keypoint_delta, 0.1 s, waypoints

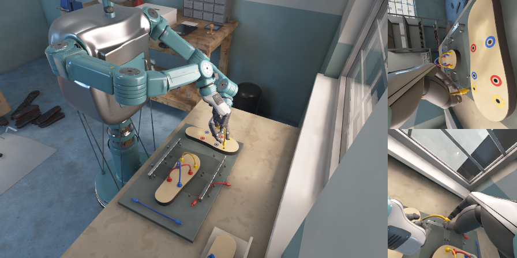R 118 616 735, 0 100 0, 67 0 -74, 1, tips 17 36 125, 16 58 127, 7 45 63. L 151 719 772, 40 71 -57, 84 -4 54, 9, tips 15 -30 125, 16 -64 126, 7 -44 75. Base. Camera 817, 2 65 76, 100 -3 0

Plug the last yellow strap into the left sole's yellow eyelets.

R500500500503500497497500504t500510497i501491496m500500500 L501501499504500503496500498t500501500i500500500m500500500 B500499500
